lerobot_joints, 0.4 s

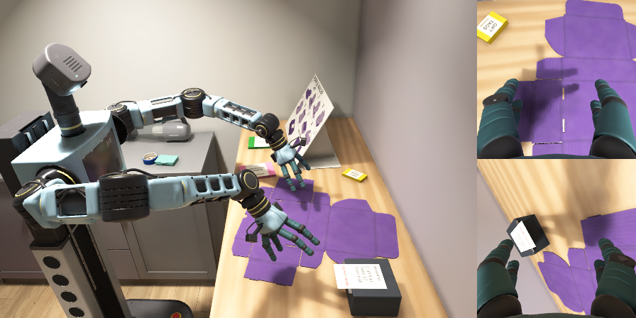R joints 109 21 -126 80 -107 59 99, 661 -167 959, 57 -22 -79, -67 44 -60, 112, tips 19 -70 129, 19 69 129, -19 69 129, -19 -69 129. L joints 91 34 -101 65 -93 50 -66, 701 196 943, 50 -18 -85, -20 -98 8, 112, tips 19 65 132, 19 -64 132, -19 -64 132, -19 64 132. Torso joints 686. Base. Camera 643 -847 1643, -13 85 -51, 99 9 -9
{"right_j1.pos": 109.4, "right_j2.pos": 21.0, "right_j3.pos": -126.0, "right_j4.pos": 80.3, "right_j5.pos": -107.2, "right_j6.pos": 59.3, "right_j7.pos": 99.3, "right_grip.pos": 100, "right_thumb_x.pos": 18.6, "right_thumb_y.pos": -70.1, "right_thumb_z.pos": 128.6, "right_index_x.pos": 18.6, "right_index_y.pos": 68.9, "right_index_z.pos": 129.3, "right_middle_x.pos": -18.6, "right_middle_y.pos": 68.9, "right_middle_z.pos": 129.3, "right_ring_x.pos": -18.6, "right_ring_y.pos": -68.9, "right_ring_z.pos": 129.3, "left_j1.pos": 91.3, "left_j2.pos": 33.6, "left_j3.pos": -100.7, "left_j4.pos": 64.9, "left_j5.pos": -92.8, "left_j6.pos": 50.1, "left_j7.pos": -66.2, "left_grip.pos": 100, "left_thumb_x.pos": 18.6, "left_thumb_y.pos": 64.7, "left_thumb_z.pos": 132.1, "left_index_x.pos": 18.6, "left_index_y.pos": -63.8, "left_index_z.pos": 132.0, "left_middle_x.pos": -18.6, "left_middle_y.pos": -63.8, "left_middle_z.pos": 132.0, "left_ring_x.pos": -18.6, "left_ring_y.pos": 64.2, "left_ring_z.pos": 131.9, "t1.pos": 686.2, "forward.pos": 0.0, "left.pos": 0.0, "turn_left.pos": 0.0}

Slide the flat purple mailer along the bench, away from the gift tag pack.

{"right_j1.pos": 100.2, "right_j2.pos": 19.4, "right_j3.pos": -125.1, "right_j4.pos": 67.5, "right_j5.pos": -122.0, "right_j6.pos": 45.8, "right_j7.pos": 85.0, "right_grip.pos": 100, "right_thumb_x.pos": 18.6, "right_thumb_y.pos": -71.9, "right_thumb_z.pos": 127.6, "right_index_x.pos": 18.6, "right_index_y.pos": 71.9, "right_index_z.pos": 127.9, "right_middle_x.pos": -18.6, "right_middle_y.pos": 71.9, "right_middle_z.pos": 127.9, "right_ring_x.pos": -18.6, "right_ring_y.pos": -71.9, "right_ring_z.pos": 127.9, "left_j1.pos": 81.5, "left_j2.pos": 20.5, "left_j3.pos": -95.3, "left_j4.pos": 39.8, "left_j5.pos": -88.1, "left_j6.pos": 36.3, "left_j7.pos": -84.8, "left_grip.pos": 100, "left_thumb_x.pos": 18.6, "left_thumb_y.pos": 66.1, "left_thumb_z.pos": 130.8, "left_index_x.pos": 18.6, "left_index_y.pos": -65.6, "left_index_z.pos": 131.5, "left_middle_x.pos": -18.6, "left_middle_y.pos": -65.6, "left_middle_z.pos": 131.5, "left_ring_x.pos": -18.6, "left_ring_y.pos": 66.0, "left_ring_z.pos": 131.4, "t1.pos": 686.1, "forward.pos": 0.0, "left.pos": 0.0, "turn_left.pos": 0.0}
